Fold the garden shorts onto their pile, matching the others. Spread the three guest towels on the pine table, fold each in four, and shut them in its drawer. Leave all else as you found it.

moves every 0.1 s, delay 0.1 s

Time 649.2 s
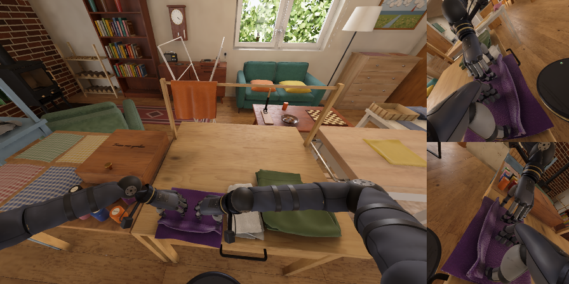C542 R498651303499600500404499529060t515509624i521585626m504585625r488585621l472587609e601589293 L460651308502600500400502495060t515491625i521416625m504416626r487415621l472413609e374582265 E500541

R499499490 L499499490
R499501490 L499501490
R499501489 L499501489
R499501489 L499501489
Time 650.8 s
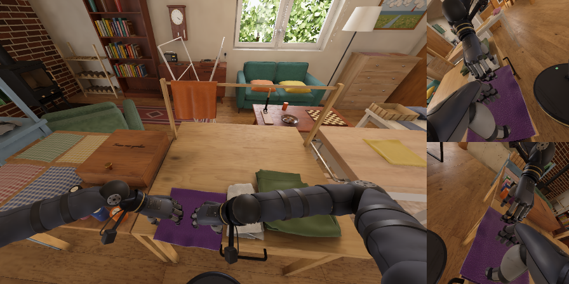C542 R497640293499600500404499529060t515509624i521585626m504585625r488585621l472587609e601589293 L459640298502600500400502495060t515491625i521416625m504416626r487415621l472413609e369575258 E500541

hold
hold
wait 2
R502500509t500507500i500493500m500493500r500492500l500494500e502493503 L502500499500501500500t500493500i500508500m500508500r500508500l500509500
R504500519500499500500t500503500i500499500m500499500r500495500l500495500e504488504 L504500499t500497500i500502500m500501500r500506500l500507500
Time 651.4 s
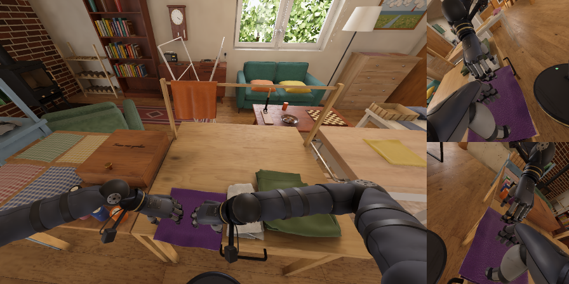C542 R497640295499600500404499529058t515510625i521583626m504584625r488583621l472585609e601587294 L460640298502600500400502495058t515490625i521417625m504417626r487417622l472415609e370576258 E500541

R506500528500498501500t501515499i499493500m500496500r500495500l500495500e506485503 L507500499500501500500t500485499i500508500m500504499r500506500l500506500
R507500534500498501500t500504500i500495500m500495500r500495500l500494500 L510500499500501500500t500496500m500506500r500505500l500504500
R507501534501498500500t500504500i500495500m500495500 L513501498500502500500t500496500m500505500r500505500l500504500
R507501530501498500500t499500500i500495500m500495500r500496500 L515502498t500499500i500503500m500505500
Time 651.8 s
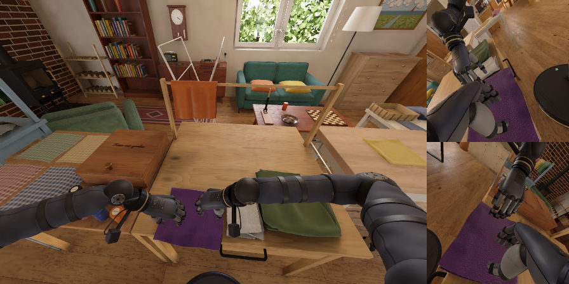C542 R500640308498600501404498526043t515519624i521576626m504577625r488576621l473577609e603581295 L464640298502600500400502497042t515481624i521425625m504424625r487425622l472423609e371578261 E500541

R506501526500498501500t500504500m500499500 L516502498500502499500t500491498i500505499
R506501522500498501500t501517496i500490498m500496499 L518501497500502499500t501479495i500511498m500505498e508507513
R506502517500498500500t500503500i500497500m500499500 L522502497500503500500t500497500i500502500m500502500
R506503515500498500500t500496500i500502500m500498500 L526503497500504500500t500507502i500497501m500500501
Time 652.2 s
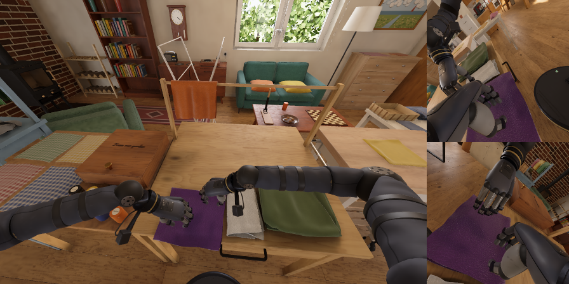C542 R503641318498600501403497523027t516530623i521569625m504574625r488574621l473576609e604578296 L472641297503600500400503501022t516467622i521433624m504428624r487426622l472424609e376582267 E500541

R505504513500498500500t499491502i500505501 L530504497500505500500m500499501
R505505512500498500500 L532504496500505500500
R505506510500498500500 L532505496500505500500
R504507507500498500500 L531506496500505500500
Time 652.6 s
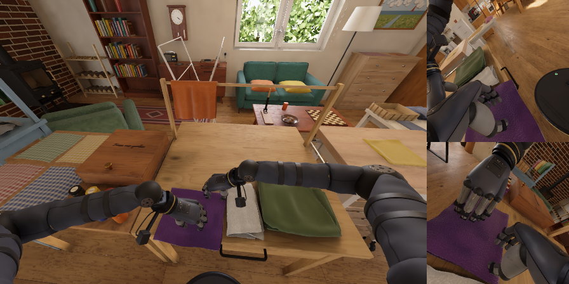C542 R505643323497600500402497520038t515521625i521573626m504573625r488574621l473576609e604577296 L486643295502600500400502509037t515479625i521427625m504427625r487426622l472424609e385590276 E500541

R503507504 L527506496500504500500
R503507502500499500500 L523506496500504500500
R503508500500499500500 L520508496500503499500
R503508500501499500500e500500500 L517509497501502499500
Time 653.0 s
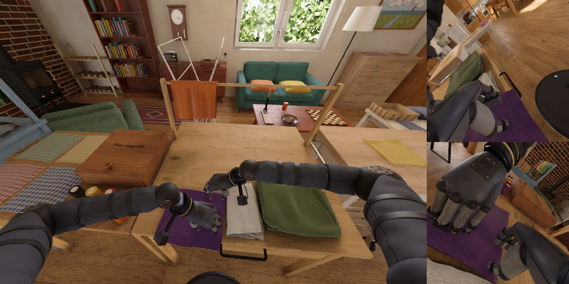C542 R506646324497600500402497518038t515520625i521573626m504573625r488574621l473576609e603578296 L497646293502600499401503514037t515479625i521427625m504427625r487426622l472424609e395596282 E500541

R502508500500499500500 L513509498500502500500
R501509501500499500500 L509509499500502500500
R501510500 L504510499
R500509500 L501509500
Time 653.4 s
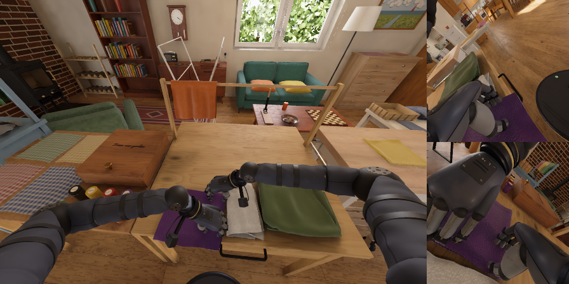C542 R507650325497600500401497517038t515520625i521573626m504573625r488574621l473576609e603579296 L501651292502600499401502517037t515479625i521427625m504427625r487426622l472424609e399599283 E500541

R499509499 L500508500
R500509499 L500508500
R500507500 L500507500
R500506500 L500505500t500501500
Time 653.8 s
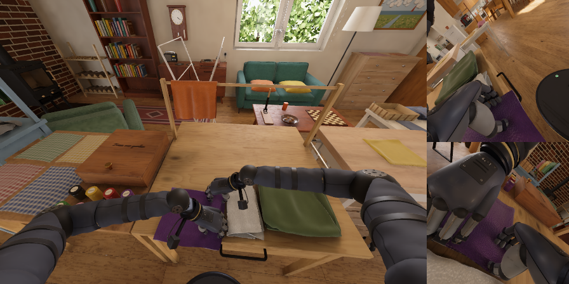C542 R507653325497600501401497517038t515520625i521573626m504573625r488574621l473576609e602581296 L501653293503600500401503517037t515479625i521427625m504427625r487426622l472424609e399601283 E500541

R501506500 L500505500i500499500m500499500
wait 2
Rm500500501r500500501 Lm500498501
Li500498500
Rm500501501
Rt500505500i500496500m500496500r500496500l500495500 Lt500495500i500503501m500503501r500504500l500505500
Ri500495500m500494500r500495500l500494500 Lm500504501r500505500l500506500
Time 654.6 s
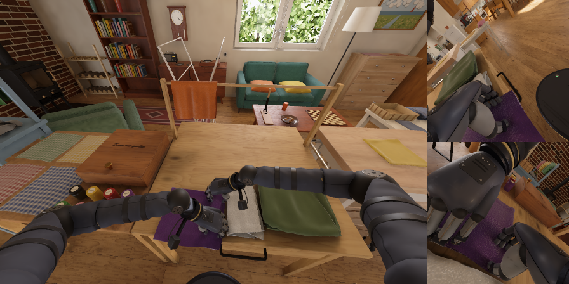C541 R507653325497600501401497517038t515520625i521573625m504573626r488574622l473576609e602581296 L501654293503600500401503517038t515480625i521427625m504427625r487426622l472424609e399601284 E500541

Rt500506500i500494500r500495500 Lt500494500i500504500m500505500r500505500
Rt500506500i500494500m500494500r500495500l500495500 Lt500494500i500507500m500506500r500505500l500505500
Ri500494500m500494500r500495500l500495500 Lt500494500i500507500m500506500r500505500l500505500
Rt500507500i500494500m500494500r500495500l500495500 Lt501494500i500506500m500506500r500505500l500505500
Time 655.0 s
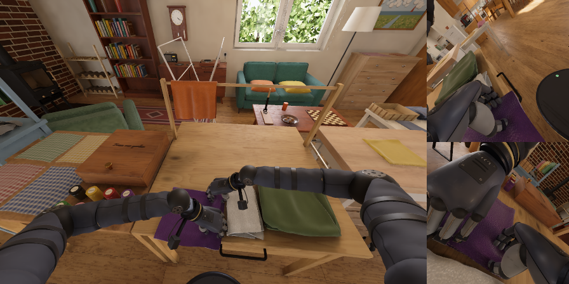C541 R507653325497600501401497517029t515523625i521567626m504567626r488567622l473569609e602581296 L501653293503600500401503517029t514477625i521432626m504433626r487433622l472431609e399601284 E500541

Rt500507500i500493500m500494500r500495500l500495500 Lt501493499i500508499m500506499r500505500l500505500
Rt500503499i500493499m500494499r500495500l500495500 Lt501497499i500508499m500506499r500505500l500505500
Ri500493499m500494499r500495500l500495500 Li500507499m500506499r500505500l500505500
Ri500493499m500494499r500495500l500496500 Li500506500m500505500r500505500l500505500
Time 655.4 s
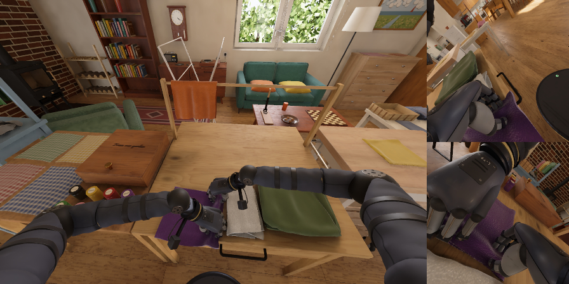C541 R507653325497600501401497517020t515525625i521560626m504560626r488560622l473563609e602581296 L501653293503600500401503517020t515474625i521440626m504439625r487439622l472438609e399601284 E500541

Rm500495500r500495500l500496500 Li500506500m500504500r500505500l500505500
Ri500494500m500495500r500495500l500495500 Li500506500m500504500r500505500l500505500
Ri500494500m500495500r500495500 Li500507499m500505500r500506500l501505500
Ri500494500m500495500r500495500l500495500 Li500507499m500505500r500506500l501505500
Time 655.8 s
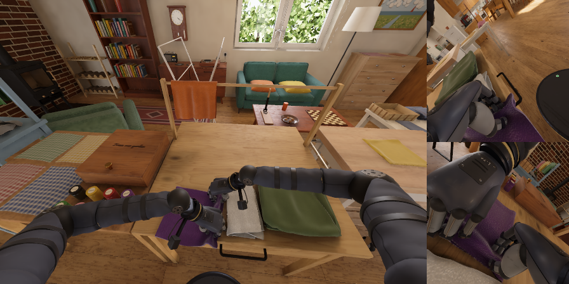C541 R506653325497600501401497517016t515525624i521555626m504555626r487555622l473557609e602581296 L501653293503600500402503517016t515475624i521445626m504443625r487445622l472444609e399601283 E500541

Ri500493499m500494500r500494500l500495500 Li500507498m500505500r501506500l500505500
Ri500493498m500494499r500494500l500495500 Lm500505500r501506499l500505500
Rm500494499l500495500 Lm500505500
Rt501518497i499491497m500496498 Lt501499500m500505500
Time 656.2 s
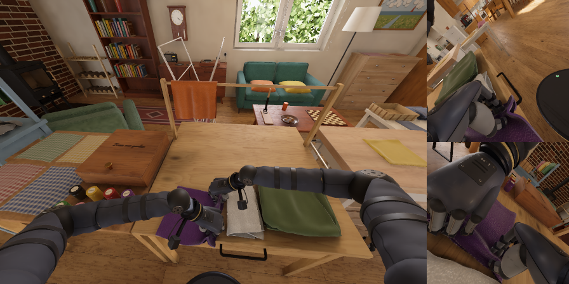C541 R506653325497600501401497517011t515524624i522550625m504550626r487548622l473551609e602581296 L501653293503600500402503517010t514475624i521452625m504449625r488451622l472450609e400601284 E500541

Rt503532490i498485493m501493496 Lt501489498i500502499m500502499
Rt505542483i497479489m501490494 Lt503474493i499509496m501505497r500501500
R502506501 Lt504462486i498516493m501508495
Ri499478489m500489494 Lt505462484i498517492m501509495
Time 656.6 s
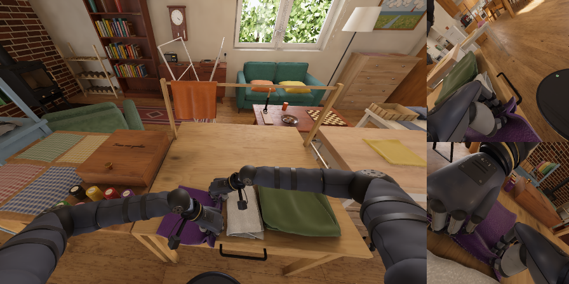C541 R506653325497600501401497517005t515530624i520549625m505550626r487547622l473549609e602581296 L501654293503600500402503517005t514472624i521453624m504450625r488452622l472451609e399601284 E500541

Rm500488494 Li498518491m501509495
Rt504537484 Lt505462483i497519490m501510495
Rt504537483m503488494
Rt504538483
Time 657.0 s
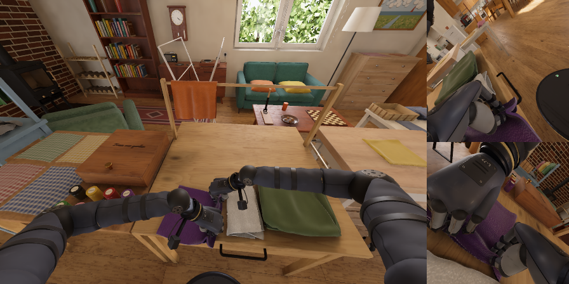C541 R506653325497600501401497517004t516531624i521550625m502549625r487547622l473549609e602581296 L501654293503600500402503517001t515469624i521453625m507452625r488452622l472451609e400601284 E500541

Rm503488494 Lm498511495
hold
hold
Lt505461482
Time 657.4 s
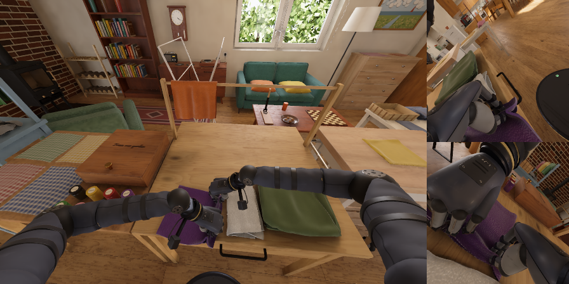C541 R506653325497600501401497517003t516531624i521550625m505549626r487547622l473549609e602581296 L501653293503600500402503517001t514469624i522453625m506453625r487452622l472451609e399601284 E500541

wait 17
R501503501 L497501500
R500498501499500498500 L496496501499500499500
R496492502 L493490502
R493486502500501498500 L491485502500500498500
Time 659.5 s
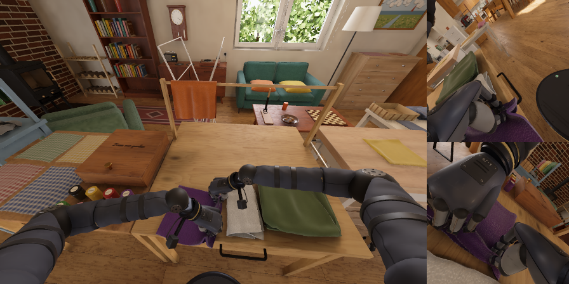C542 R506651325498600500401498517003t516532624i521550626m505550626r487547622l473549609e602580296 L500651293504600499402504517001t515468624i522453625m506452625r488452622l472451609e397599283 E500541

R490483502500501498500m500487493 L489483502500501498500
R489482502499501497500 L488483502499501498500
R486482503499501496500 L485483503499501497500
R484482504499501495500 L481483504499501495500
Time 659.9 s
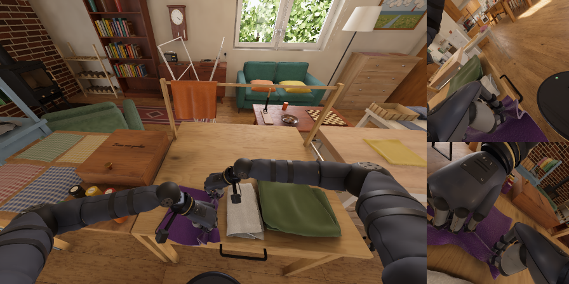C542 R501644326503600499402503519003t516532624i521550626m505550626r487547622l473549609e597576300 L494643294508600499402508518001t515468624i522453625m506452626r488452622l472451609e391594281 E500541

R480483504499501494500 L478483504499502494500
R478484504499502494500e473487516 L476485505499502494500
R477489504499502495500e471488515 L476490506498501495500
R478494505499501495500 L475495506498501495500
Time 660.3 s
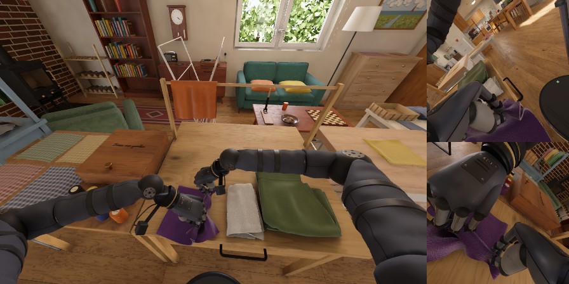C542 R492637328511599497403511521003t516532624i521550626m505550626r487547622l473549609e587571307 L485637296516599497404517520001t515468624i522452625m506452626r488452622l472451609e382588274 E500541

R477500505499501494500 L474500506499502495500
R475504505499502494500 L473504506499502495500
R475507505499502494500 L473508506498502494500
R476509505499502495500 L474509506499502494500e491494486
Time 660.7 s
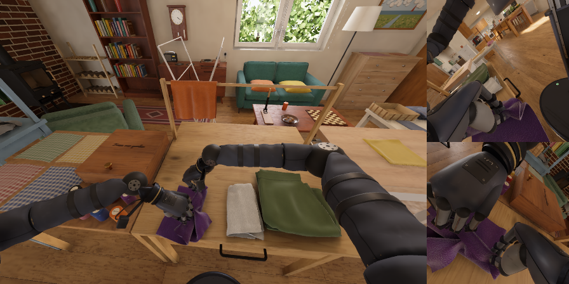C542 R482638330520598495405520523003t516532624i521550625m505549626r487547622l473549609e572571311 L473638299525597494406525523001t515468624i522452625m506452626r488452622l472451609e376585266 E500541

R480510504499502495500 L477510505499502495500
R483510503500501495500 L481511504499501496500
R485511503500501497500 L484512503499501497500
R487512503499501497500 L486512503499501497500
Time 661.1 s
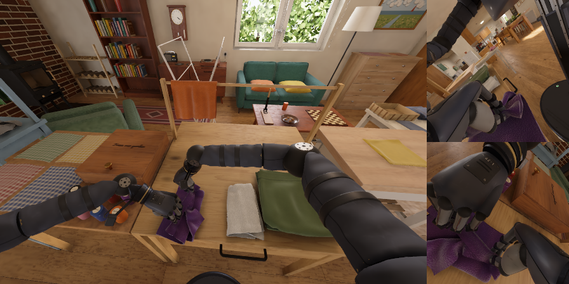C542 R474643332526596493407527525003t516532624i521550625m505550626r487547622l473549609e560573312 L464643301531595492408532524001t515468624i522452625m506452626r488452622l472451609e374584262 E500541

R489513502499501497500 L488513503499501497500
R491513502500501497500 L490514502499501498500
R494512501 L493512501500501498500
R497509501500500499500 L496508501
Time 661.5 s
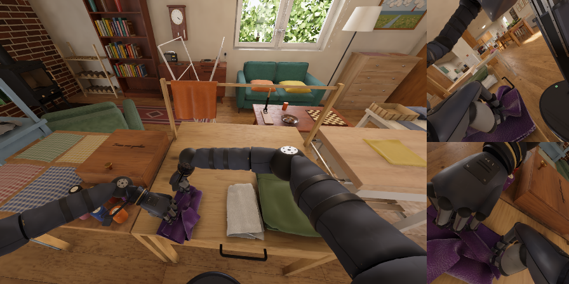C542 R470648332530595492408531526003t516532624i521550625m505550627r487547622l473549609e554575311 L460648302534593490410536525001t515467624i522452625m506452626r488452622l472451609e374586260 E500541

R499504500 L499504501
R500501500 L500502500
hold
hold
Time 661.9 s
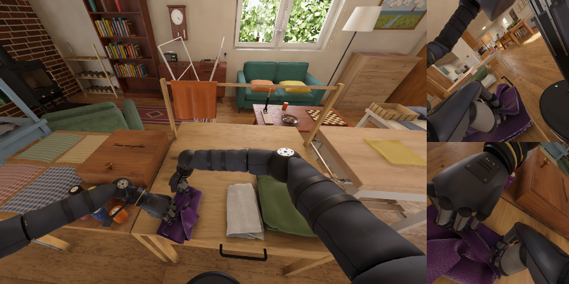C542 R469649333530595492409531525003t516532624i521550626m505549626r487547622l473549609e552576311 L460649302535593491410536525001t515467624i522452625m506452626r488453622l472451609e375587260 E500541

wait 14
Rt504536484 Lt505463483
Rt502528489i499487494m499495496r499507501l498506502 Lt503471488i498511494m498505496r499494501l498494502
Rt500504498i500509501m498512500r498524503l496521503 Lt501496498i500489501m498484501r499483502l497481503
Rt499481501i500528501m499527500r498530501l498530501 Lt500519501i501469501m498471500r499467501l499467501
Rt499474500i500532499m500529499r500526499l500529499 Lt500527501i498467500m500466501r499468500
Rt499472500i499526498r502513498l503519497 Lt500526501m500477499r501480498
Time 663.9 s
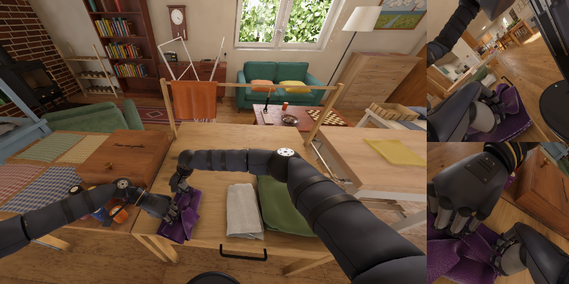C542 R469649333530595492409531526026t516526624i521566627m504567627r485571624l469572612e552576311 L460649302535593491410536525026t515473624i523433627m504432627r486429624l470426612e375587260 E500541

Rt500486499i499512498m500512498r502510498l502510498 Lt500512499i498489498r501492498l502492498
Rt500497500l502504499 Li499497500l502495498
Rt500502500m500503500 Lt500502499
hold
